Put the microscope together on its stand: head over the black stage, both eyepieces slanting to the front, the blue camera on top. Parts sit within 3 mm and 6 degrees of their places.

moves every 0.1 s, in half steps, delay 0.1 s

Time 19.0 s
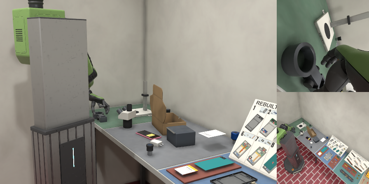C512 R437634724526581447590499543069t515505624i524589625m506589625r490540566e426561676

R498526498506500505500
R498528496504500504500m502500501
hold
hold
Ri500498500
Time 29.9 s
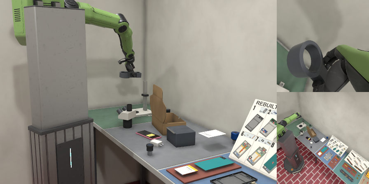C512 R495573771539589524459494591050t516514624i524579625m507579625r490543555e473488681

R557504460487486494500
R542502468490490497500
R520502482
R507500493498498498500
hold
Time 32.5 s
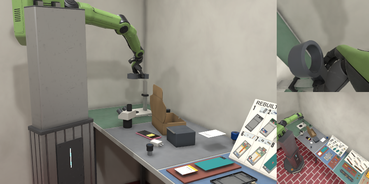C512 R503575766540589522451501587050t515514624i524579625m506579626r490543555e475490679

R498502498e498506502
R500504500e498506504
R500504500e498508502
R498504500e500508504
R498502500e500506504
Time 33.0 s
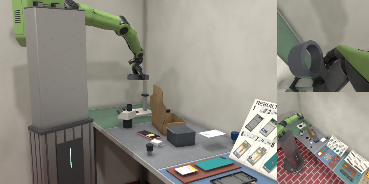C512 R503576766540589522451501587050t515514624i524579625m506579626r490543555e475492679

R498504498e498506502
R500506498e498508502
R498508498t500533492e498510502
R498508500e498510502
R498506500e498510502
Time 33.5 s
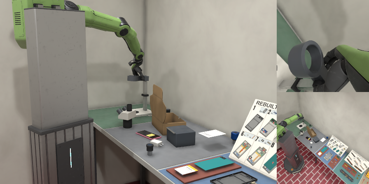C512 R503579766540589522451501587050t514514624i524579625m506579626r490543555e475494679

R498506500e498510502
R498506500e498510502
R498508498e498510502
R500508498e498510502
R500508498e500510502
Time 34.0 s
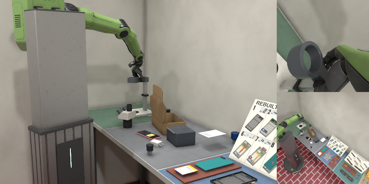C512 R503581766540589522451500587050t514514624i524579625m506579626r490543555e475497679

R500508498t503532492e498512502
R500508500e498510502
R500508500e500512504
R500508500e500512502
R498506498e500510502
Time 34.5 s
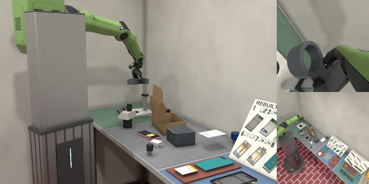C512 R503584766540589522451500587050t515514624i524579625m506579626r490543555e475499679

R498506498e500508502
R500504498e500508504
R500504498e500508504
R500504498e500508504
R498504498e500506504
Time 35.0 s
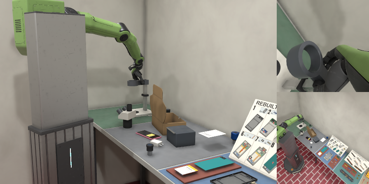C512 R503586766540589522451500587050t515514624i524579625m506579626r490543555e475501679

Re500506502
R500502498e498502502
Re500504502
hold
hold
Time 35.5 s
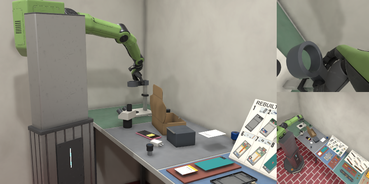C512 R503587766540589522451500587050t515514624i524579625m506579626r490543555e475502679

hold
R498500498
R498510498e498510504
R500526498e500526502
R500542500e500542500
R500552500e500550498
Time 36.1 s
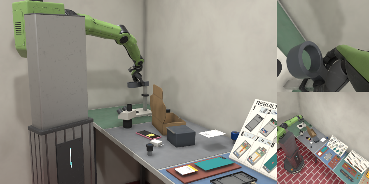C512 R503591765540589522451500587050t514514624i524579625m506579626r490543555e475507679

R500552500e500550498
R500548500e500546500
R500542500e498542504
R500528500e497530506
Re497514506
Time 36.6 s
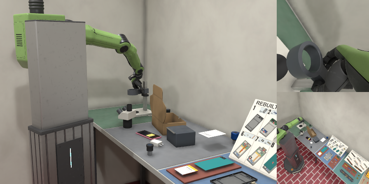C512 R503604766540589522451500587050t515514624i524579625m506579626r490543555e475519679

hold
R500502498
hold
hold
R500500500
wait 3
Rt501525495i499487498m500488497
Rt500509499i500495499m500496499
Rt500499500i500501500m500501500
Rt500498500i500502500m500502500
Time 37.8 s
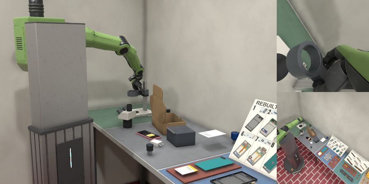C512 R503604766540589522452500587052t515512624i524580625m506580626r490543555e475519679

Rt500497500i500503500m500503500
Rt500497500i500504500m500504500
Rt500491500i500510500m500509500r500498504
Rt500493500i500507500m500507500r500497506
Rt500496500i500504500r500497507
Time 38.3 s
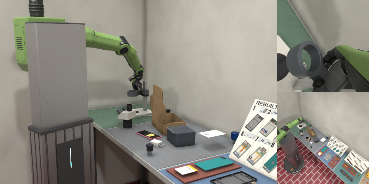C512 R503604766540589522451500587069t515504624i524589625m506588626r490541559e475519679

Rr500499506
Rt500501500r500500505
R500496500498500502500
R500490498495500506500
R502484498495500508500
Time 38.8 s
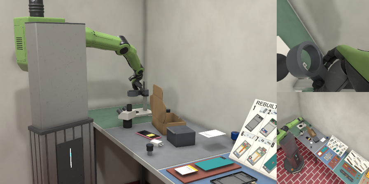C512 R503603765538590520451501587070t515504624i524589625m506589626r490540566e474519680

R502478500493500509500
R500472500493500511500
R500468502492500513500
R502466500492500513500
R502460500492498513500
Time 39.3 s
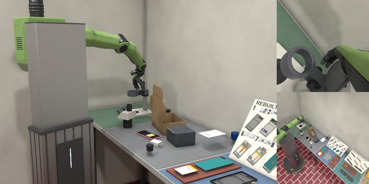C512 R503596766529594515451501587070t515504624i524589625m506589626r490540566e473516682

R502458500493498511500
R502458500495500511500
R502460500495500509500
R500466500495500508500
R500480500
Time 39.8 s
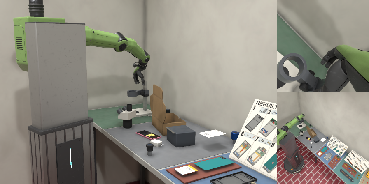C512 R503586766520597510450501587070t515504624i524589625m506589626r490540566e471514684

hold
hold
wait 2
Rt500496500i499505501m500502500r500499505
Rt500490500i498509500m499508500r499502527
Rt500486499i497514499m499514500r498528551
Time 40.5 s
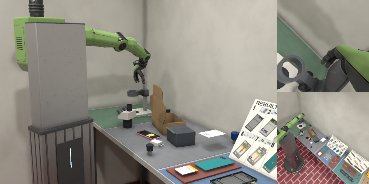C512 R503585766520597510450501587077t515501625i523594626m506592626r490538574e471514684

Rt500487499i498509499m498514500r498557550
Ri499506499m499510500r499558529
Ri500503499r499542505
Rr500519498
hold
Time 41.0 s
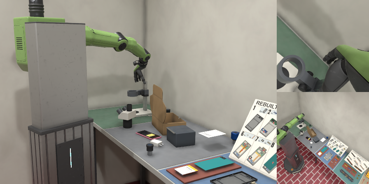C512 R503585765520597510450501587096t515488623i521605625m504606626r488605622e471514684

R488498503500500504500
R465498504497502512500
R439500509492504521500
R416502511489506529500
R406510510488510535500
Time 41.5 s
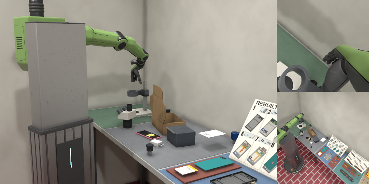C512 R492586767507600505453499588096t515488623i521604625m504606626r488606622e469513686

R407516508490516535500
R415528504492522531500
R425538504497526528500
R435548503501530526500
R445558502503532523500
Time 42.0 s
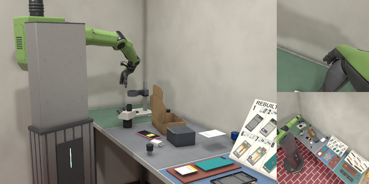C512 R470594768480598501472493596096t515488623i521604625m504606626r488606622e470514685

R454562499506534519500
R458564495509534513500
R461564488509536509500
R464562482507538507500
R464562476506538505500
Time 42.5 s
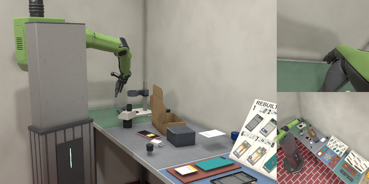C512 R459610767471595515505486599096t515488623i521604625m504606626r488606622e474524678

R465560470506538503500
R464556464504538500500
R465550454500536498500
R464546446498536496500
R465540440497536494500
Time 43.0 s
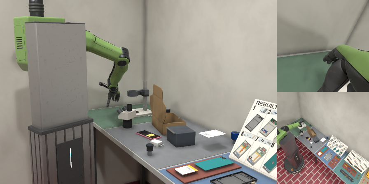C512 R449625756480594526540483590096t515488623i521604625m504606626r488606622e476538670

R461536431495534493500
R460530423491532491500
R459524415489530491500
R458520407487530490500
R457514403485528492500
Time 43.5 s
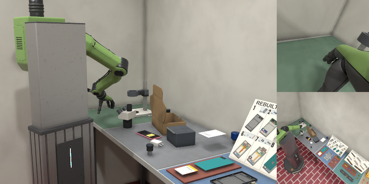C512 R439631735494597521563487577096t515488623i521604625m504606626r488606622e473551660

R457508399481526490500
R458500395479522490500
R460494393479520492500
R463490399479516494500
R470486410481512494500
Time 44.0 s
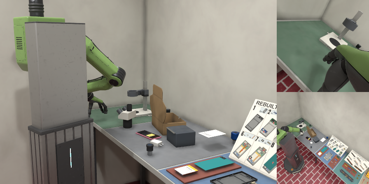C512 R430630710502600506574494567096t515488623i521604625m504606626r488606622e469563650

R476486427485510494500
R482488444486506496500
R488494464490504497500
R494498483
hold
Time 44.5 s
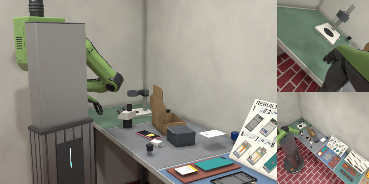C512 R426627697505600496578498563096t515488623i521604625m504606626r488606622e466567645

hold
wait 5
R500496500
R500486498e502486500
R500470498e502470500
R500456500e502458500
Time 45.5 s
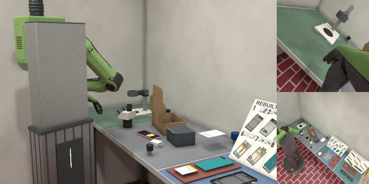C512 R426624697505600496578498563096t515488623i521604625m504606626r488606622e466565645

R500446500e502452502
R500442502e502450504
R500446500e502450502
R500452500e502452500
R500454500e500454500
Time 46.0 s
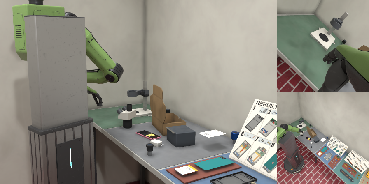C512 R426611697506600497578498563096t515488623i521604625m504606626r488606622e466552645

R500454500e500454500
R500452500e502452500
R500456500e500454498
R500468500e498458496
R500484500e498476498
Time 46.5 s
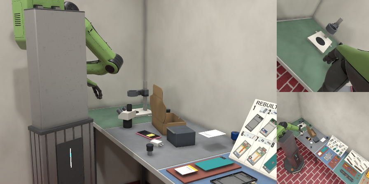C512 R426600697505600496578498563096t515488623i521604625m504606626r488606622e466540645

hold
R500500500500500500500
hold
hold
hold
B503500496
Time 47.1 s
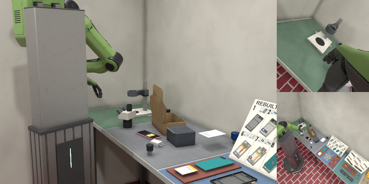C512 R426599697505600496578498563096t515488623i521604625m504606626r488606622e466539645

B509500488
B516500477
B524499466
R498500502 B531499455
B538498446
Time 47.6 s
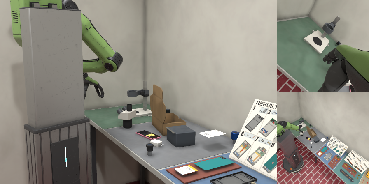C512 R431599701505600496584498554096t515488623i521604625m504606626r488606622e465539645

R500500500 B543498439
B549497432
B553496426
B556496421
B558496420
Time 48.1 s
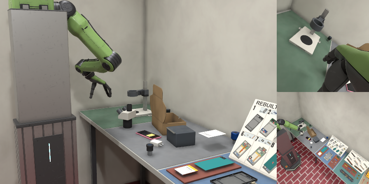C512 R442599708504600495594498533096t515488623i521604625m504606626r488606622e463539645

R502500500 B560495418
B561495415
B560495417
B558495420
B555496424
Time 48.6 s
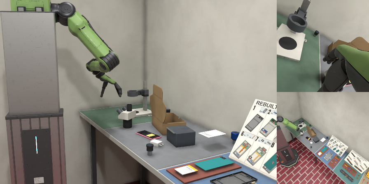C512 R461599713502600494600498501096t515488623i521604625m504606626r488606622e461539646

B552496429
B548497435
B543497442
B537498451
B530498458
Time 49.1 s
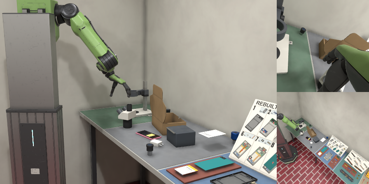C512 R474599713500600493598498480096t515488623i521604625m504606626r488606622e459539648

R500500500 B522499469
B515499479
B508499490
B502499490
B499499477
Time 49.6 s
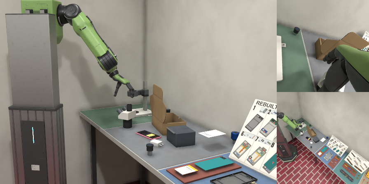C512 R477599713500600494597498474096t515488623i521604625m504606626r488606622e458539649

B499499457
R500498496 B500499442
B500499437
B500499440
B500499450
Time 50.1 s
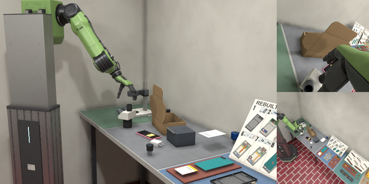C512 R483599691499600494590498457096t515488623i521604625m504606626r488606622e453539632

B500499466
hold
R500500504
hold
hold
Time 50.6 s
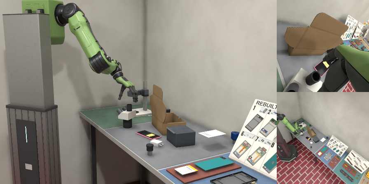C512 R484599684498600494587498452096t515488623i521604625m504606626r488606622e451539627

hold
hold
R500502496 B500500500
R501504494500502500500
R500504496
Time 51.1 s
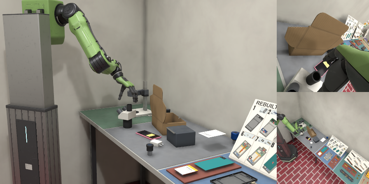C512 R484600684498600494587498451096t515488623i521604625m504606626r488606622e451539627

hold
R500500500
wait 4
R500498500
hold
hold
R500500500500500500500
hold
R500504500
R500514500e500516500
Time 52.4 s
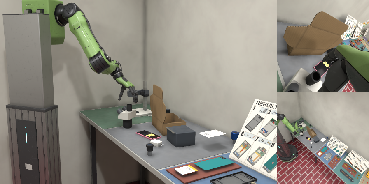C512 R485600683499600494587498451096t515488623i521604625m504606626r488606622e451539627

R500530500e500532500
R500546500e498544500
R500556500e496548502
R498554502e496550502
R498550502e498548502
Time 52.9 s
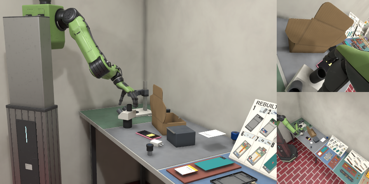C512 R485610683498600494587499451096t515488623i521604625m504606626r488606622e450550627

R498546502e500548500
R498548500e500546500
R500546500e500546500
R500538500e502544500
R500522502e504530500
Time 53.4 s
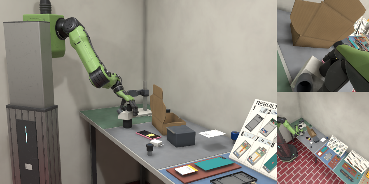C512 R485623683498600494587498451096t515488623i521604625m504606626r488606622e451562627

R498506502
hold
R500500498
hold
hold
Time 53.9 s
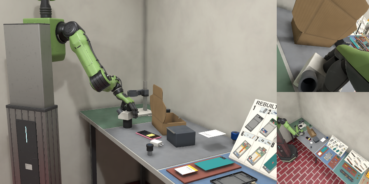C512 R485624683499600494587498451096t515488623i521604625m504606626r488606622e451563627

Rt500509502i500495501m500495500r500496500
Ri500495501
Rt500508501i500496500r500496500
Rt500504500i500501499m500496500r500496500
Rt500499500r500496500
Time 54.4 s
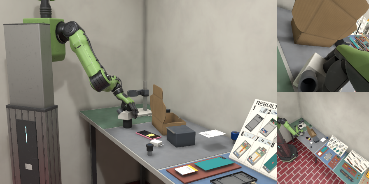C512 R485624683499600494587498451087t515496624i521595627m504600626r488600622e451563627

Ri500507498m500496499r500496500
Ri500509497m500496499r500496500
Rm500496500r500496500
Rm500495500r500496500
Rm500495501r500496500
Rm500495500r500496500
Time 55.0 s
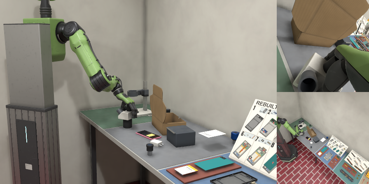C512 R485624683499600494587498451087t515494625i521599626m504594625r488594622e451563627

Rm500495500r500496500
Rm500495500r500496500
Rm500495500r500496500
Rm500495500r500495500
Rm500495500r500495500
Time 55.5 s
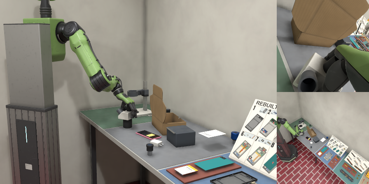C512 R485624683499600494587498451083t515494625i521599626m504585625r488587622e451563627

Rm500495500r500495500
Rm500495500r500495500
Rm499495500r500495500
Rm499495500r499495500
Rt500511502i500498500m500497499r499506500
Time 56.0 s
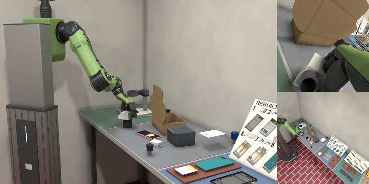C512 R485624683499600494587498451080t515494625i521599626m504580626r488580622e451563627

Rt500524502i500491502m500494498
Rt501535501i500486503m500491498
Rt501532500m500489497
Ri500495500m501487497r501496500
Ri500498500m501486497
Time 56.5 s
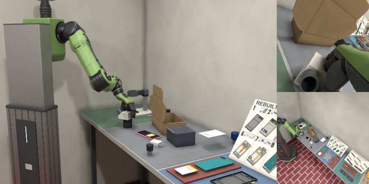C512 R484624684498600494587499451069t515500626i521587629m504582625r487586622e451564627

Rm501485497
Rr500503500
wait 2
Rr500498500
Rr500496500
R504494496
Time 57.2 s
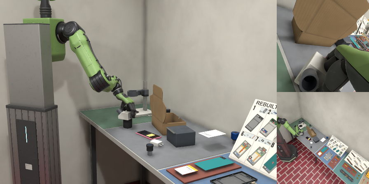C512 R484624684498600494587499451068t516501626i521588628m504582625r488585622e450564627

R504486496500500496500t500527500r500502500
R504472496503500492500
R502456498505500491500
R496450498505500489500t498525499i500497500m501481495r500496500
R496454498507500489500t499517498i500495500m500484496
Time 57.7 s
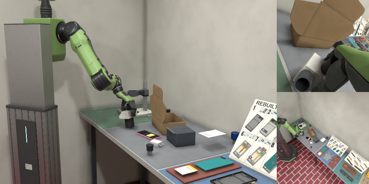C512 R484618684503600496587496451055t516512627i521586629m504579626r488586622e454560624

R498462498509500489500t499513498i500495500m500487497
R500470498509500491500t501519494i500487497m500482497r500496499
R500480498505500494500t502523491i500483495m500485499r500495499
R498488500t503524491i500483494m500483498
Rt502518493i500483495m501484499r500496500
